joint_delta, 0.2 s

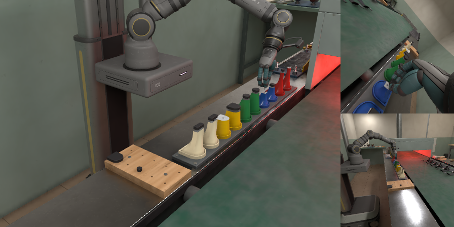R joints -46 51 -34 74 -10 74 114, 529 102 850, 2 -1 -100, -1 -100 1, 11, tips 13 27 104, 19 50 105, 5 51 105. Torso joints 482. Base. Camera 966 -959 1277, -56 70 -44, 78 62 0

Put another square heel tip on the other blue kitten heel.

R501506501503501492503489t501514496i499492497m500493497 B500500500
